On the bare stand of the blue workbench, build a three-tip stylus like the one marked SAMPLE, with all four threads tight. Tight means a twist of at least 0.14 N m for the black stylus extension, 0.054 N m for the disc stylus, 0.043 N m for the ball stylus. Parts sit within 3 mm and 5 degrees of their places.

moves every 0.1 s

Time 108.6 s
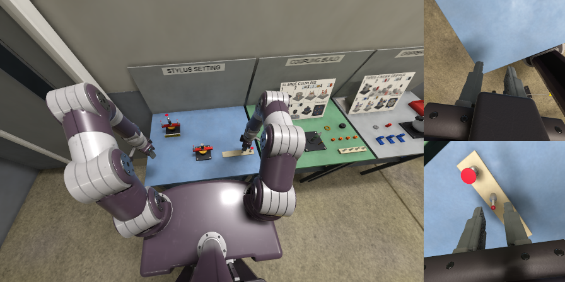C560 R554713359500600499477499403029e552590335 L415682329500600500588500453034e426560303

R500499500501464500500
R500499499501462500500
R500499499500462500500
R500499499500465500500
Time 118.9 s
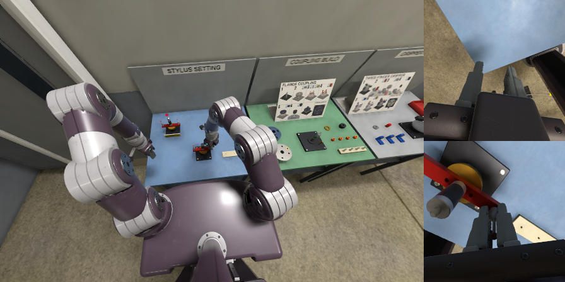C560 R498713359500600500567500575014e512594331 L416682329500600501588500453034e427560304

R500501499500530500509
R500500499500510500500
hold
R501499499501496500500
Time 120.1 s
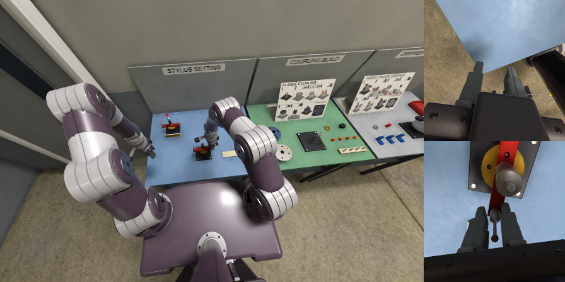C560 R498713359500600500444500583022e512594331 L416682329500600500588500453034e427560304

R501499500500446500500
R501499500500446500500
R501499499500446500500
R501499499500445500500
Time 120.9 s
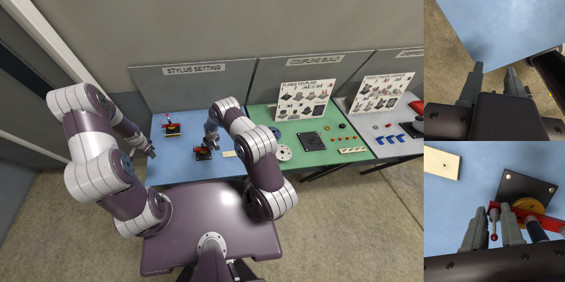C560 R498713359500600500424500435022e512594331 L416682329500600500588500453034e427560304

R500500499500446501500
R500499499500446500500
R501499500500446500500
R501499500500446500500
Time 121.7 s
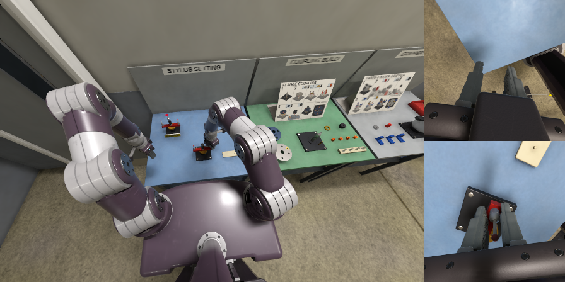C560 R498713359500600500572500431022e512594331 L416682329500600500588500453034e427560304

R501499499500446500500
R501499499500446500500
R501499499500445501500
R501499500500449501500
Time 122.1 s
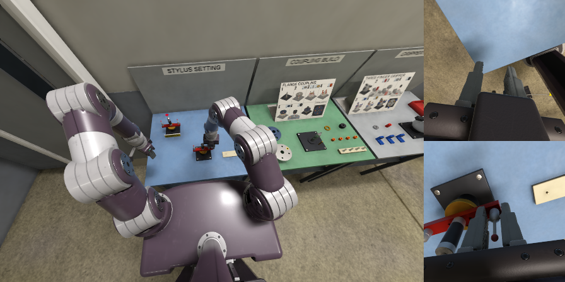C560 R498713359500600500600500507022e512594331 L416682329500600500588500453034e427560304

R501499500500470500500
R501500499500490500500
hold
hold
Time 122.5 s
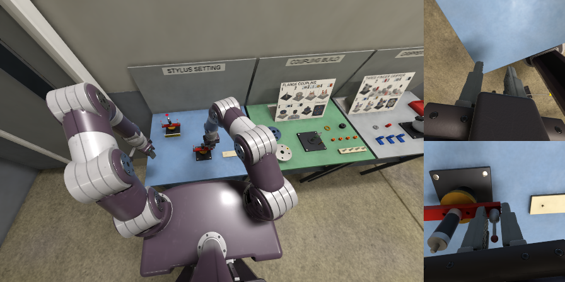C560 R498713359500600500597500525022e512594331 L416682329500600500588500453034e427560303

R500499499500500500478
hold
hold
hold
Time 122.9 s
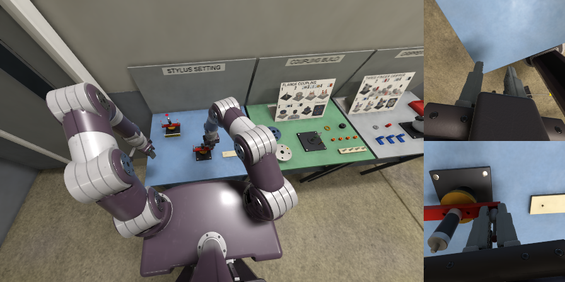C560 R498713359500600500597500525013e512594331 L416682329500600500588500453034e427560304

R501499499500504500500
R501499499501524500500
R501499499501544500500
R501499499500552500500e499499503 Le500501500
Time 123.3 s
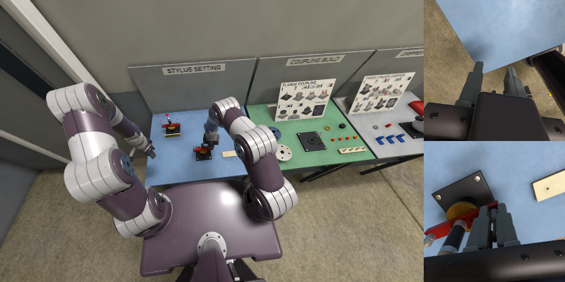C560 R498713359500600500598500479013e512594331 L416682329500600500588500453034e427560303

R500499499500554500500
R500499499500554500500
R500499499500554500500
R500499499500555499500
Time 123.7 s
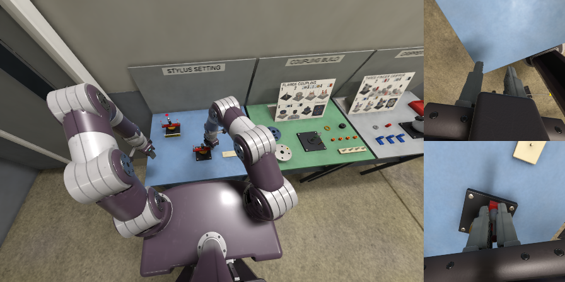C560 R498713359500600500550500413013e512594331 L416682329500600500588500453034e427560303

R500499499500554499500
R500499499500554500500
R500498499500554500500
R500498500500554499500
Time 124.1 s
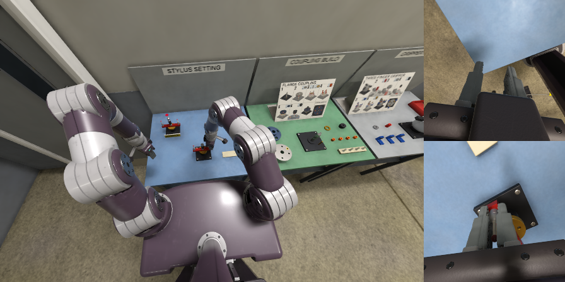C560 R498713359500600500469500405013e512594331 L416682329500600500588500453034e427560303

R500498500500554500500
R500498500501554500500
R500498500501555500500
R500498500501554500500
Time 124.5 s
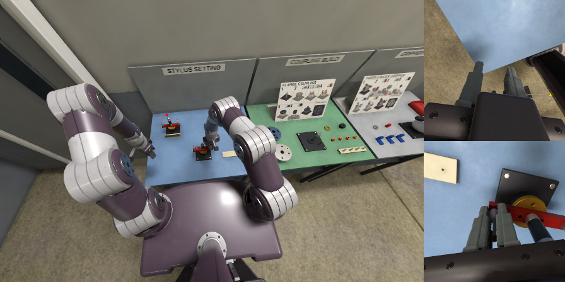C560 R498713359500600500408500460013e512594331 L416682329500600500588500453034e427560303

R500498500501554500500
R500498500501554500500
R500498500501554500500
R501498500501554500500
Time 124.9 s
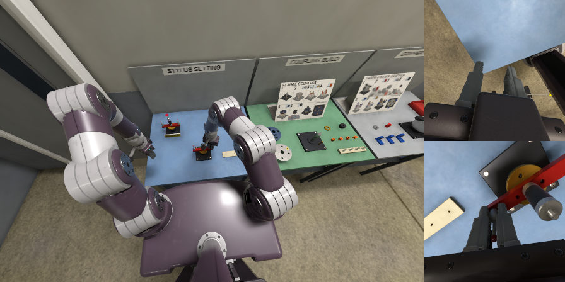C560 R498713359500600500409500541013e512594331 L416682329500600500588500453034e427560303

R501498500500554500500
R501498500500554500500
R501498500501554499500
R501498500501554499500
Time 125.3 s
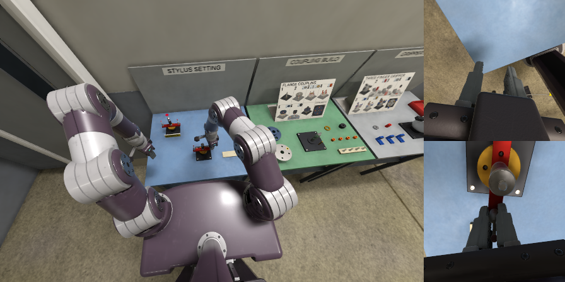C560 R498713359500600500469500595013e512594331 L416682329500600500588500453034e427560303

R501498500500554500500
R501498500500554500500
R501498500501554499500
R501498499501554499500
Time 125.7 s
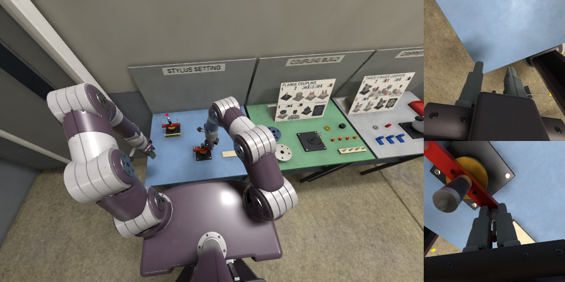C560 R498713359500600500550500586013e512594331 L416682329500600500588500453034e427560303

R501498499500550500514
R501498499500531500509
hold
hold
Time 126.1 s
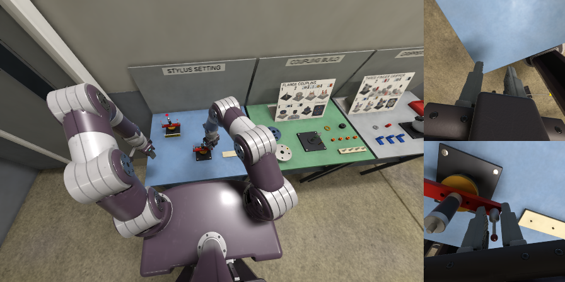C560 R498713359500600500579500562022e512594331 L416682329500600500588500453034e427560303

R501500499500496500500
R501500499500477500500
R501499499500456500500
R501499499500447500500
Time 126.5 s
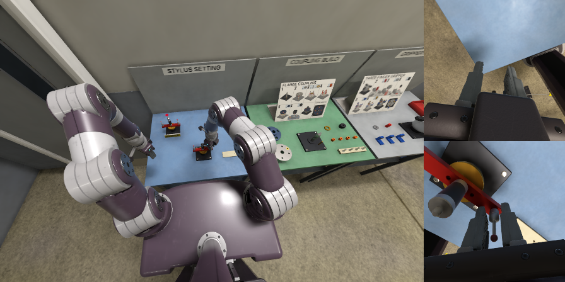C560 R498713359500600500543500590022e512594331 L416682329500600500588500453034e427560303

R501499499500446501500
R501499499500446501500
R501499499500446500500
R501499499500447500500
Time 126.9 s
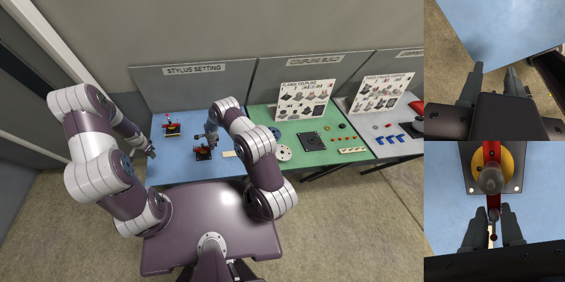C560 R498713359500600500462500593022e512594331 L416682329500600500588500453034e427560303

R501499499500446500500
R501499499499446500500
R501499499499445500500
R501499499500445501500
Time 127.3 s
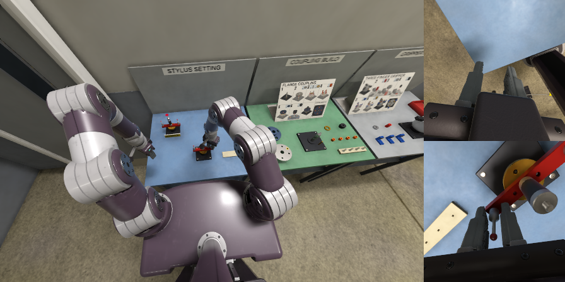C560 R498713359500600500406500534022e512594331 L416682329500600500588500453034e427560303

R501499499500446501500
R501499499500446500500
R501500499500446500500
R500500499500446500500
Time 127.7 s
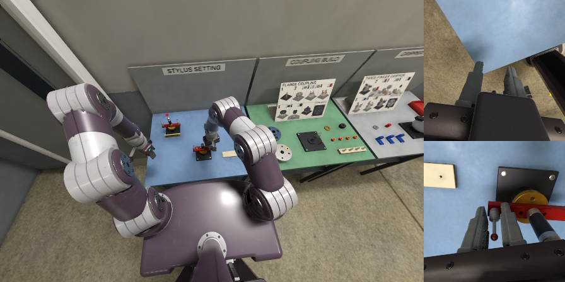C560 R498713359500600500412500453022e512594331 L416682329500600500588500453034e427560303

R501499499500446500500
R501499499500446500500
R501499499500446500500
R501499499500446500500
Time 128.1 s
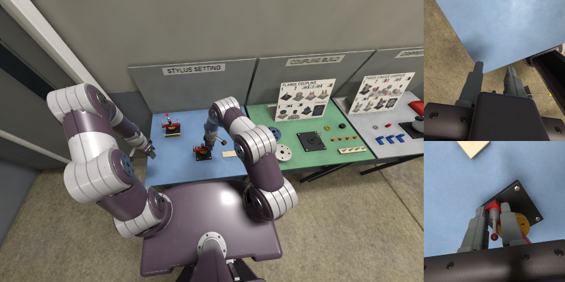C560 R498713359500600500476500403022e512594331 L416682329500600500588500453034e427560303

R501499499500446500500
R501499499500446500500
R501499499500446500500
R501499499500446500500
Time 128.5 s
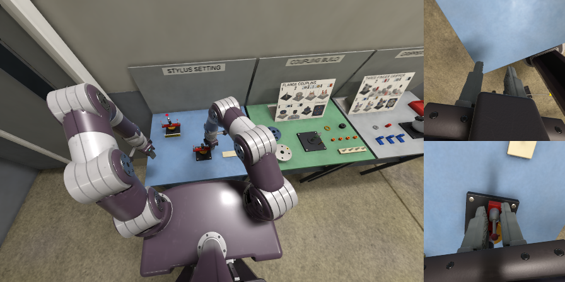C560 R498713359500600500556500417022e512594331 L416682329500600500588500453034e427560303

R501499499500446500500
R501499500500446501500
R500499500500446501500
R501499499500446500500
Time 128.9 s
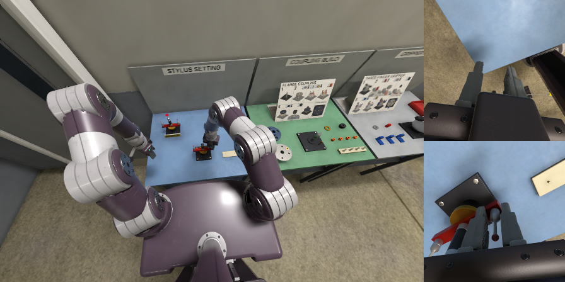C560 R498713360500600500599500486022e512594331 L416682329500600500588500453034e427560303

R501499499500450500500
R501499499500469500500
R501500499500490500500
hold
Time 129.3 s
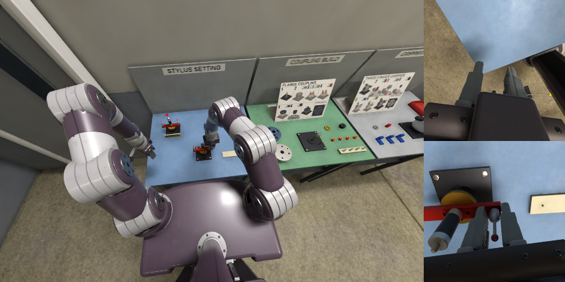C560 R498713359500600500597500524022e512594331 L416682329500600500588500453034e427560303

hold
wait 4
R502499499
hold
R501499499
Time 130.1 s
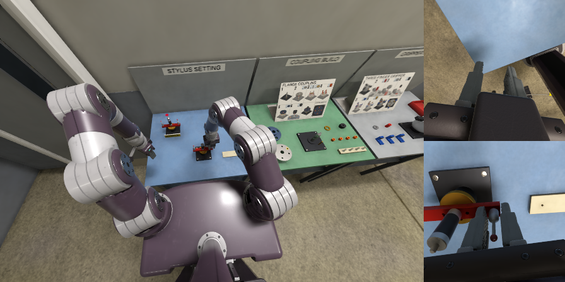C560 R498713359500600500597500524022e512594331 L416682329500600500588500453034e427560303

hold
R500499499500500500478
hold
hold
hold
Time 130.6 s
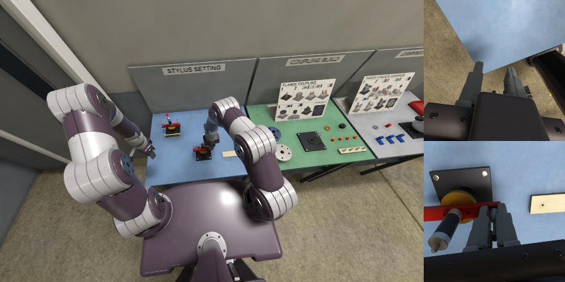C560 R498713359500600500597500524013e512594331 L416682329500600500588500453034e427560303

R501499499500512500500
R501499499500534500500
R501499499501549500500
R501499499501554500500
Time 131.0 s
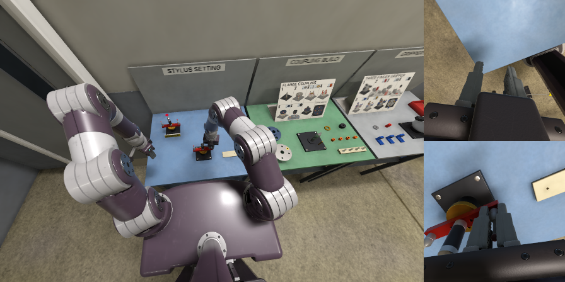C560 R498713359500600500598500479013e512594331 L416682329500600500588500453034e427560303

R501499499500555500500
R501499499500554500500
R501499499500554500500
R501499500500555500500
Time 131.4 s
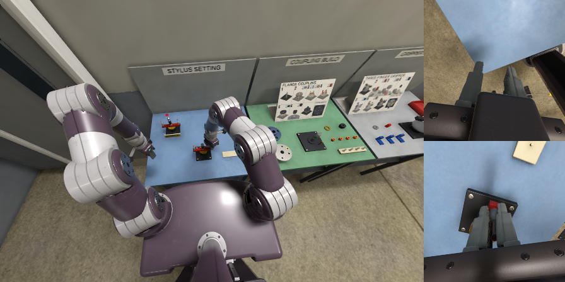C560 R498713359500600500550500413013e513594331 L416682329500600500588500453034e427560303

R501499500500554499500
R501499500500554499500
R501499500500554500500
R501499500501554500500
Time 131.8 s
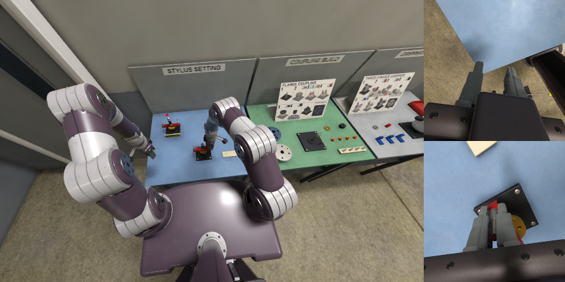C560 R498713360500600500469500405013e513594331 L416682329500600501588500453034e427560304

R501499500501554499500
R501499500500554500500
R501499500500553500500
R501499500501554500500
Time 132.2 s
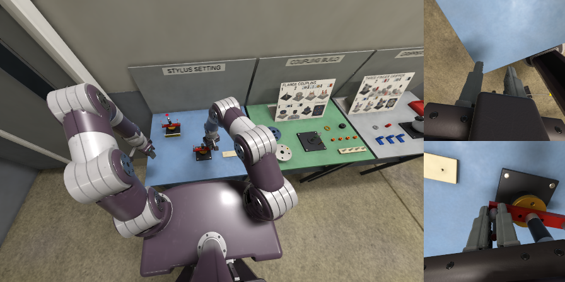C560 R498713359500600500408500460013e512594331 L416682329500600500588500453034e427560304

R501499500501554500500
R501499500500554500500
R501499500500554500500
R501499500501554499500
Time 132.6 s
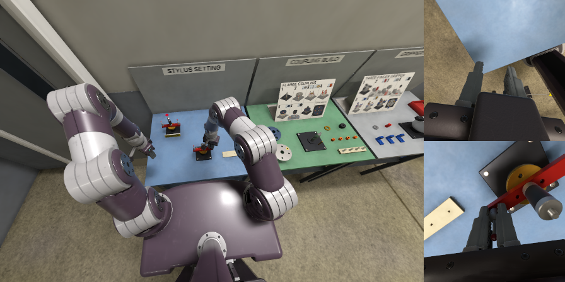C560 R498713359500600500409500541013e513594331 L416682329500600501588500453034e427560304

R502499500501554499500
R502499500500554500500
R502499500500555500500
R502499500501555500500
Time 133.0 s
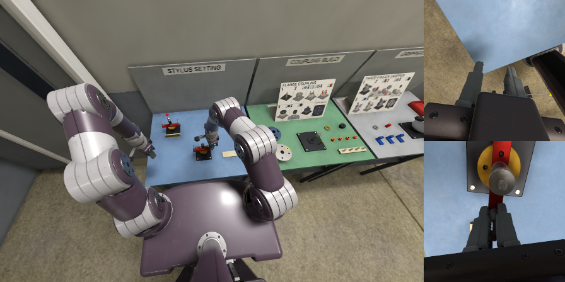C560 R498713360500600500470500595013e513594331 L416682329500600500588500453034e427560304

R502499500501554499500
R502498500500554499500
R502498500500553500500
R502498500501554500500
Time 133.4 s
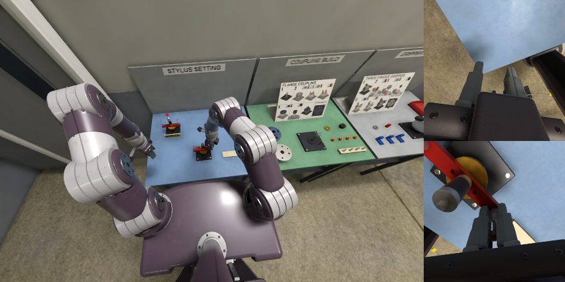C560 R498713359500600500550500587013e513594331 L416682329500600500588500453034e427560303

R502498500501542499514
R502498499500520499509
R501498499500504500500
hold
